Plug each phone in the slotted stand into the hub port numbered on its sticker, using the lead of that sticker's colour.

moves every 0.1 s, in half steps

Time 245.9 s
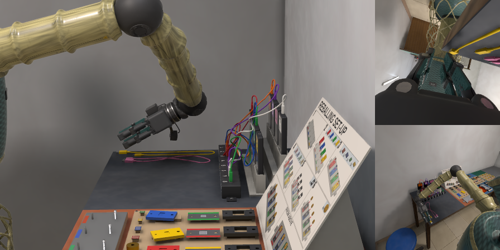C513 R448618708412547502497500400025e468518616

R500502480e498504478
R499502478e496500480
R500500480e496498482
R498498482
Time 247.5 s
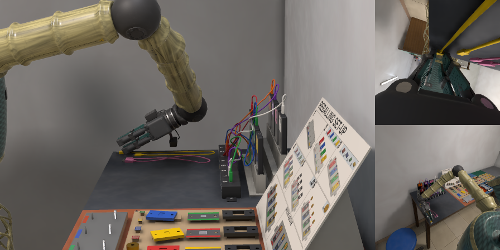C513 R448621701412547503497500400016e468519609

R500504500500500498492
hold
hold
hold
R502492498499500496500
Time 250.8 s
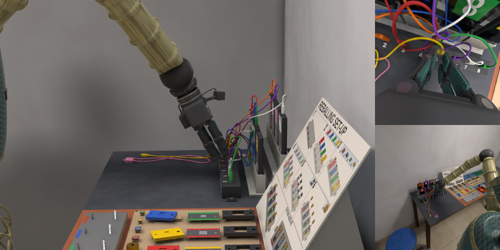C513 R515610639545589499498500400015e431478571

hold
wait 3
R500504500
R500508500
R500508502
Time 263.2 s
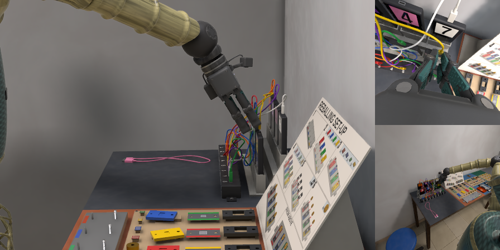C513 R532585612549587498497499400010e415490545

R498508502
R498510500
R500512500
R500516500500500500500
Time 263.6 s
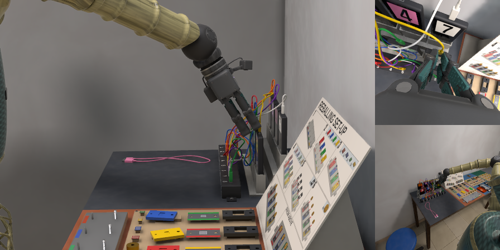C513 R532586612550587498497499400010e415490545

R500522500
R500530500
R500532500
R500528500
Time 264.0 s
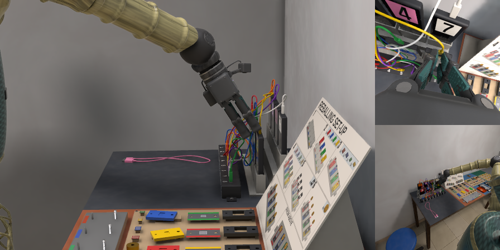C513 R532588612552585498497499400010e415491545

R500524500
R500514500e504508499
R500504500e502506498
R502502500
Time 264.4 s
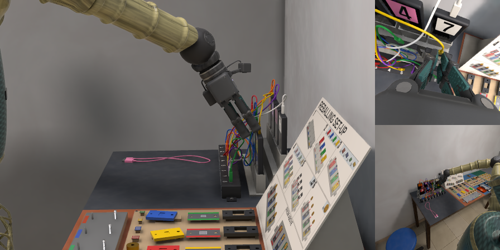C513 R532588612551586498497499400010e415491544

hold
R498502502
hold
R500502502500500500511
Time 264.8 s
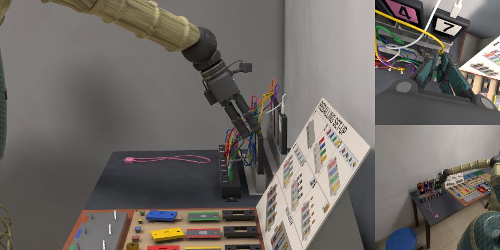C513 R532588612550587498497499400010e416491545

hold
hold
R498500500
hold
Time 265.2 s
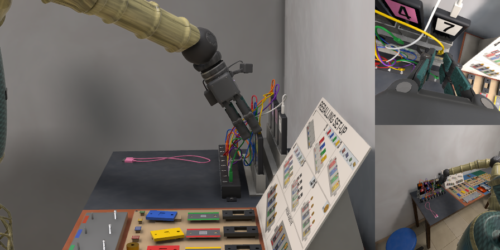C513 R532588612550587498497499400021e416491545

hold
hold
R490486502501500504500
R476472505500500508500
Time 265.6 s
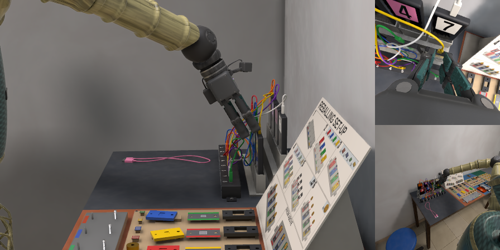C513 R531586612548588498497500400021e415491544

R456464515500500518500
R441464529500502529500e491480508
R433474540501502535500
R428488549502504538500
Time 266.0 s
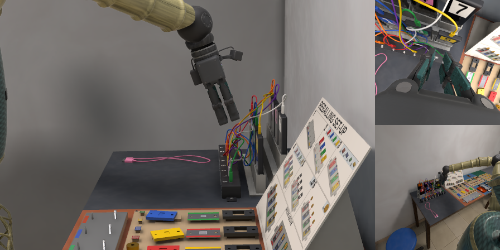C513 R518580618529596498496500400021e413487546

R426500556502504540500e523478534
R425508562500504541500e532486536
R427514564502504538500e534490538
R426520566502506538500e537494539
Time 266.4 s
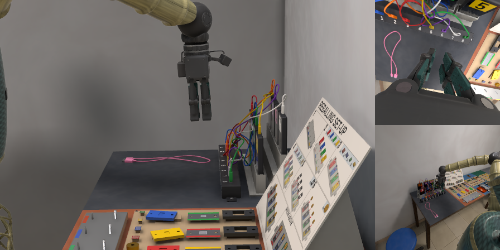C513 R502582632501600499492499400021e418483553

R428524566504506538500
R428528566504504538500
R428532568504504538500e545510540
R428536568504506538521e548520537
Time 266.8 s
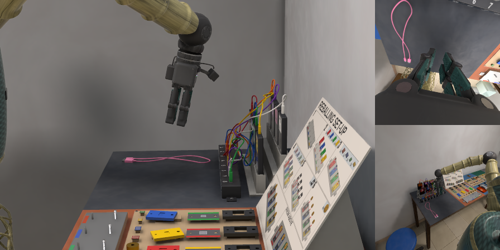C513 R487589646474597502489499401021e427483562

R430542565506506538500e550526537
R430544565506506538500e550530537
R432546565506506538500e550536537
R432550565506506538500e552544536
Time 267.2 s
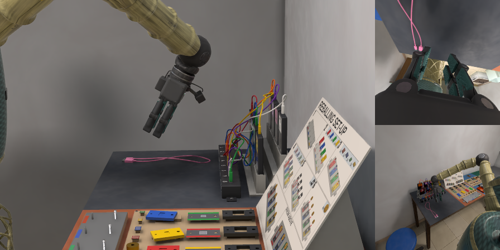C513 R472598660449586507485499401042e438488570

R434552565507506535500e552548536
R433552561507506535500e550552533
R438548558507504533500e548556533
R447544552506504529500e543556530
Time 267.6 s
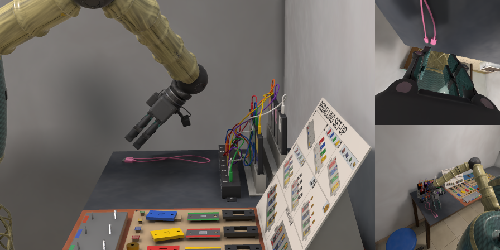C513 R459609673430571512482499402042e449499578

R459532539504504522500
R472520524503504514500
R484510513504502507500
R493506507
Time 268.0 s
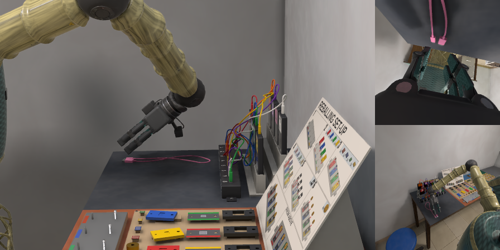C513 R453613678424563515480500402042e453505582

hold
R498500502
hold
hold
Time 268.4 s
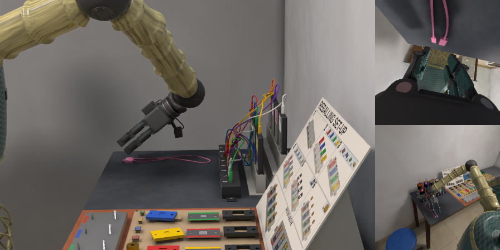C513 R453613678424563515480500402042e454505582

R502504500501500504478
R504510499502500508500
R506522499500500512500
R506530499500498512500
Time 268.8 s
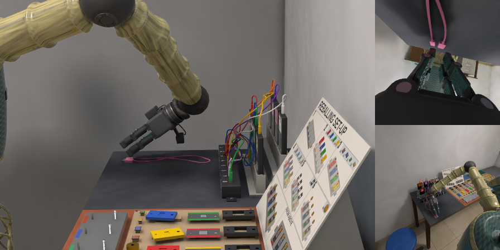C513 R454616678420558515481499402020e455509583

R502530502502498508500
R500520502
R498510500
R498504500
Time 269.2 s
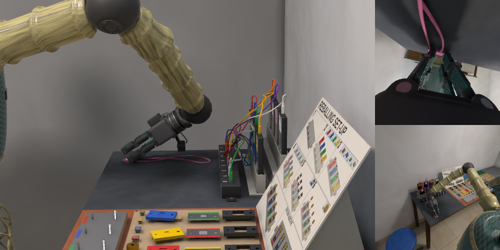C513 R455620678419556515481500402020e458513585

hold
hold
R498502500
R498502500
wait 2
R498502500500500500480
hold
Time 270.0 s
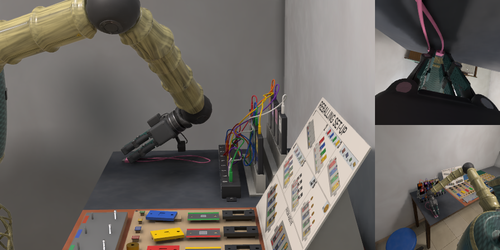C513 R455620678419556516481500402019e458513585

hold
hold
hold
hold
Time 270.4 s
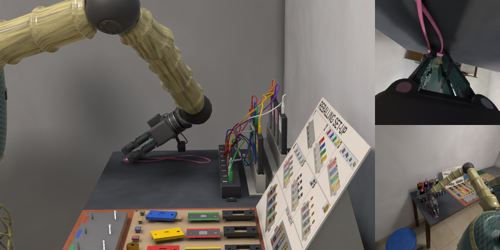C513 R455621678419556516481500402015e458513585

R500486500497500496500e494492493
R504472497498500490500
R517456492496498480500
R530446488494496473500
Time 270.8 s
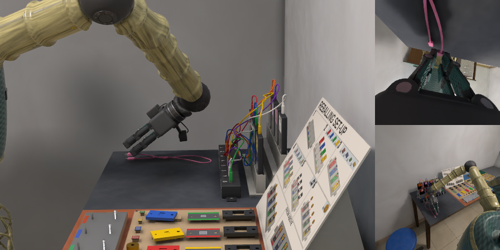C513 R457614676425565514482500402015e455507583

R544446485493496467500
R551454481495496464500
R555464479495496464500e467446488
R556470476492496463500e469454490
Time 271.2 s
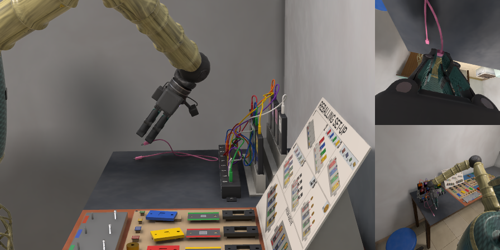C513 R469604672444583509484500401015e447494580

R554476477494496462500e470454494
R552482477494494462500e471456496
R553488479494494462500
R553492479494496462500
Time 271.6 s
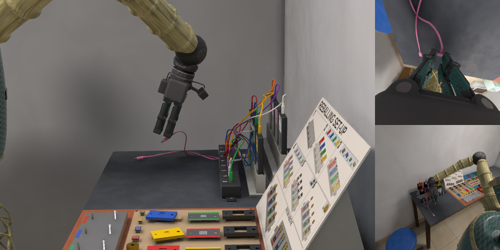C513 R481601667469595503488500401015e441484579

R550496477496496462500
R549500478496496462500
R547504478496496462500e480474502
R549506478496496462500e480474502
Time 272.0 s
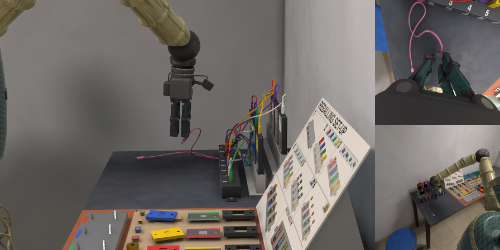C513 R491601661496600500491500400015e436477579

R548508476496496462500e481472506
R546508474496496462500
R546510474496496462500
R546512474498496462500e488472521
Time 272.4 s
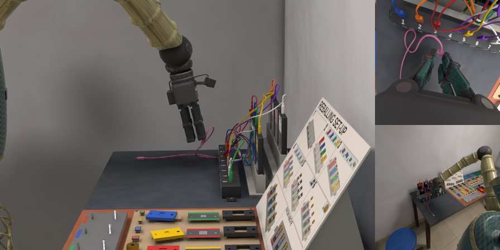C513 R502603655524597498494499400015e432471581

R546514474498496462500e492478522
R548516474499496464500e501486522
R545518481499496467500e509502513
R540522488498498472500e518520498
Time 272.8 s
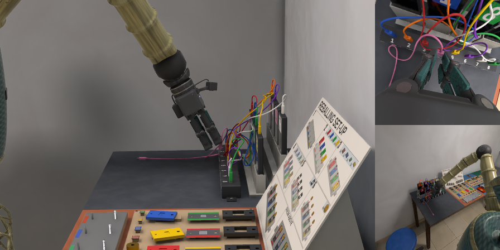C513 R512606651547588498497500400015e432469585

R531524492500498480500e521530492
R520522496499500486500
R508514500
R502508502500500498500
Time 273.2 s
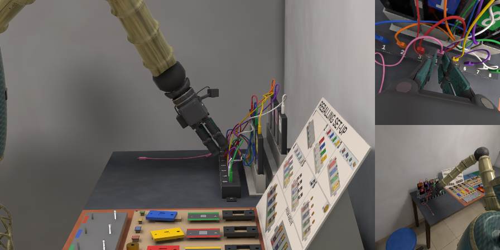C513 R516610650555584498497499400015e435474584

R500504500
hold
hold
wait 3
R500500502
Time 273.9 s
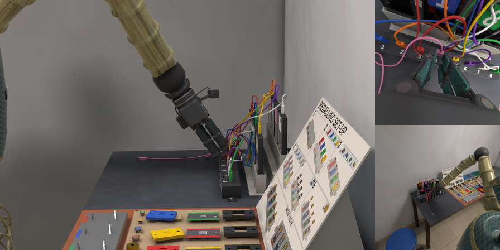C513 R516610650555584498497499400015e436474583

R499504504
R499506504
R500508502
R500510500
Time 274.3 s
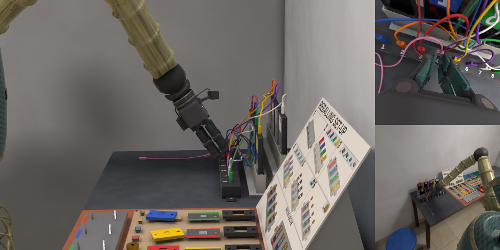C513 R516612650555584498497499400015e437475584

R498512500
R498514500
R498518500
R498522500
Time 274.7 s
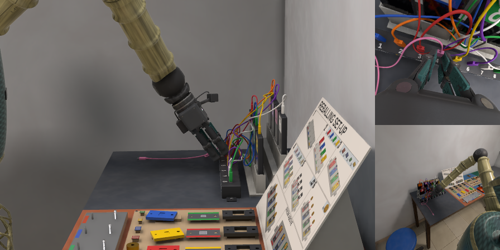C513 R516613650556583498497499400015e438477583

R500528500
R500534500
R500534502
R500534502
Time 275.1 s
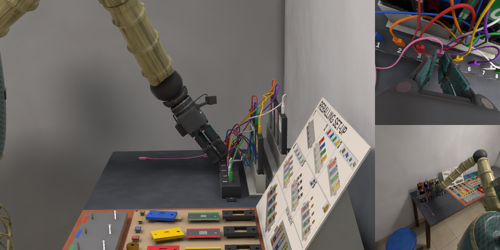C513 R515615650558581497497499400015e439480582

R500532502
R500518500
R500504500
R500502502
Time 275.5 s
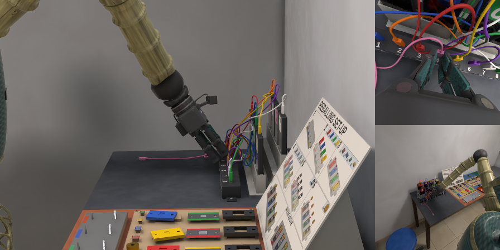C513 R515614650556583498497500400015e438478582

hold
hold
R500500500500500500500
hold
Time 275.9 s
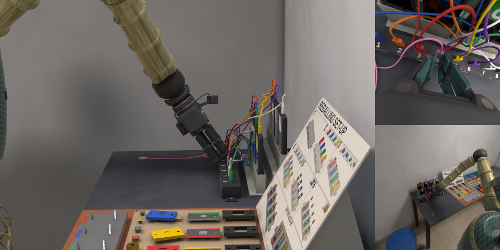C513 R515614650556583498497499400015e438478583

hold
hold
R500500502500500500511
hold
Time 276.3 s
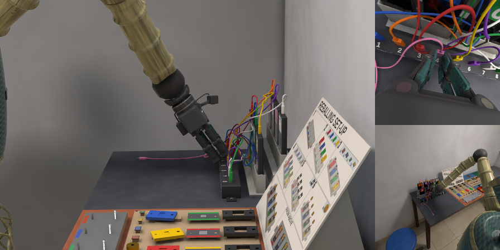C513 R516614650555583498497500400021e438478583

hold
hold
hold
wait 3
R500498502500500502500
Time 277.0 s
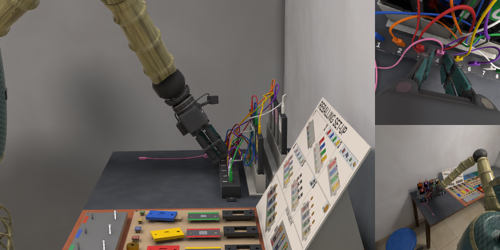C513 R516614650555583498497500400026e438478583

hold
hold
R490490502498500502500
R478480504499500506500
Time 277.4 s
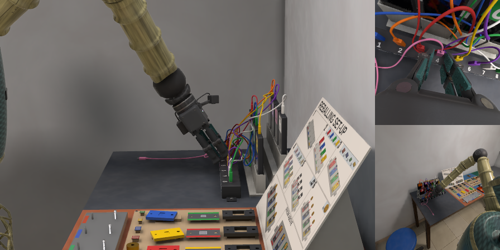C513 R515614650554584498497499400026e438476584

R463466510499500516500
R449462512500502529500
R445466520501504535500e472456522
R446478525501504536500e487490497
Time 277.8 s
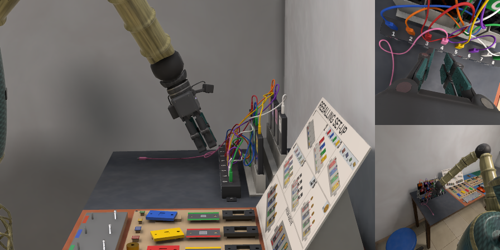C513 R505606653539592498496499400026e431466588

R449488529502504538500e503514483
R451494530502504538500
R450496535502504540500
R450498537504504540500
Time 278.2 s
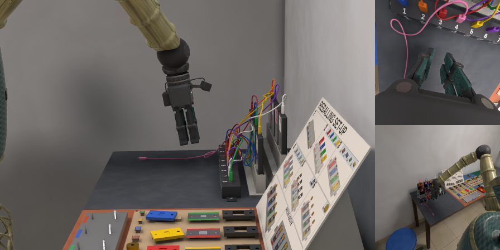C513 R495604659512599498493499400026e433470585

R452502534504504538500e530544488
R454504534504504538500
R454506536504506538500
R454506536504506538516
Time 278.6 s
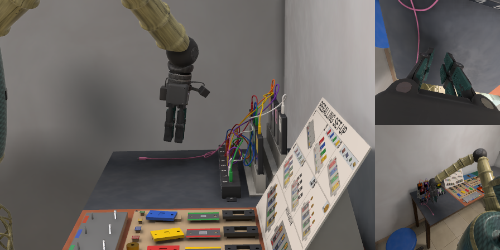C513 R485605667484599501489499401026e439478585

R456508536504504538500
R458508533506506540500e535552503
R456510534506506540500e535554503
R458512533506506538500e534550507
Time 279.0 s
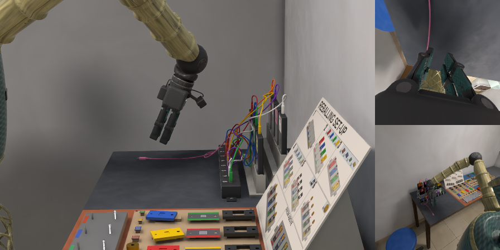C513 R475607674457590506485499401036e446487586

R458512533506506538500e535552509
R458514533506506538500e535556509
R463518530507504533500e530554508
R468520525506504529500e526550509
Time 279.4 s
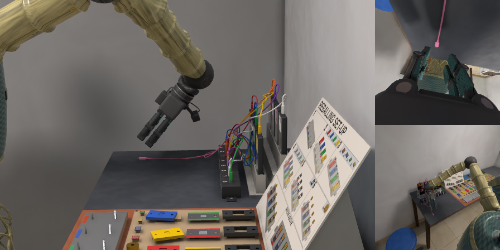C513 R467610682436576511482499402042e453498589

R477516519504504522500e520538506
R484510511503502514500e513526503
R491508506
hold
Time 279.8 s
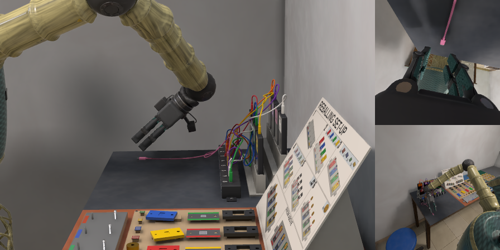C513 R463613684428568514480499402042e457504590

R498500502
hold
hold
R500500500500500502500
hold
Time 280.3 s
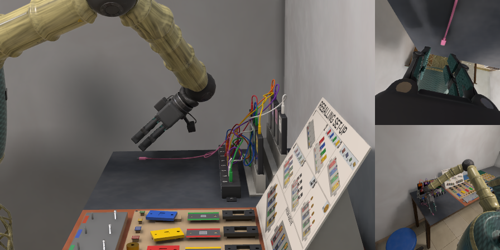C513 R463613685427567514480499402042e457504590

hold
R498502500500498502478
R498504500502496508500
R500508500503492514500
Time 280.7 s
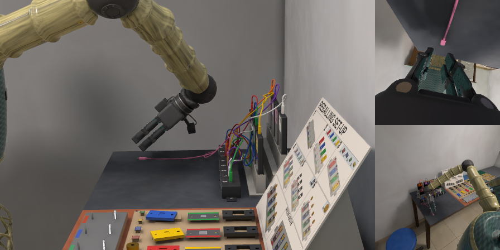C513 R463613684425565513482499402020e458506591

R502514498504490520500
R502520498502490520500
R502524500501490516500
R500524500500494510500
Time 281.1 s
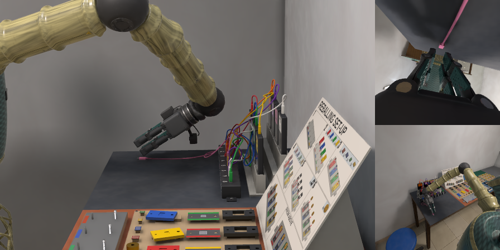C513 R463617684416554509489500401020e462513596

R498522500501498506500
R498512500
R500506500
hold
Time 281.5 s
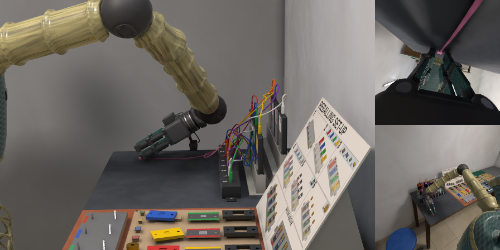C513 R463621684415552508490500400020e463516597

hold
hold
R500500500500500500480
hold
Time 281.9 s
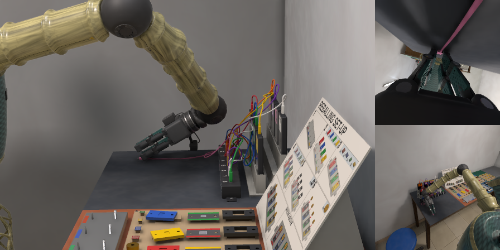C513 R463621684415552508490500400011e463516597

hold
hold
hold
hold
R500486500499500496500e494488493
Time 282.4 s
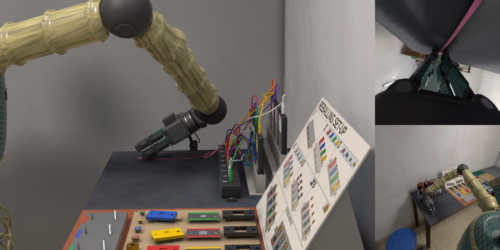C513 R463621684415552508490500400010e463516597

R505470497498500490500e487472484
R520448488498498482500e477452478
R536432478497498474500e468436472
R551426471498498470500
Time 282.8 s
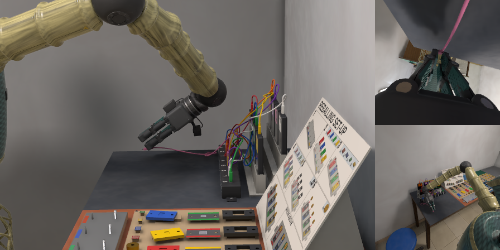C513 R468611681422562507491499400010e459507592

R560428465498498470500
R564430464497498468500
R566432462496498468500e460444474
R564432462496498468500e462450473
